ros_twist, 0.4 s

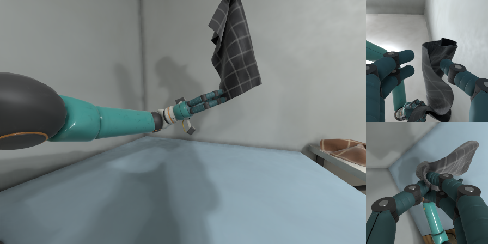R 559 -172 508, 51 -1 -86, -72 -55 -42, 0, tips 0 -5 146, 12 7 149, -12 1 146. L 564 -151 219, -29 -89 35, 95 -31 -1, 33, tips 0 26 146, 12 -24 147, -12 -24 146. Base. Head -5 8. Camera 194 -8 197, 99 -9 -14, -9 -100 0

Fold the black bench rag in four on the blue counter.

right_twist: {linear: {x: 0.000, y: 0.000, z: 0.000}, angular: {x: 0.00, y: 0.00, z: 0.00}}
right_gripper: {position: 0.000}
right_thumb: {thumb_x: 0.000, thumb_y: 0.000, thumb_z: 0.000}
right_index: {index_x: 0.000, index_y: 0.000, index_z: 0.000}
right_middle: {middle_x: 0.000, middle_y: 0.000, middle_z: 0.000}
left_twist: {linear: {x: -0.018, y: -0.049, z: 0.017}, angular: {x: 0.00, y: 0.00, z: 0.00}}
left_gripper: {position: 0.033}
left_thumb: {thumb_x: 0.000, thumb_y: 0.000, thumb_z: 0.000}
left_index: {index_x: 0.000, index_y: 0.000, index_z: 0.000}
left_middle: {middle_x: 0.000, middle_y: 0.000, middle_z: 0.000}
cmd_vel: {linear: {x: 0.000, y: 0.000}, angular: {z: 0.000}}
head: {pan: 0.00, tilt: 0.00}
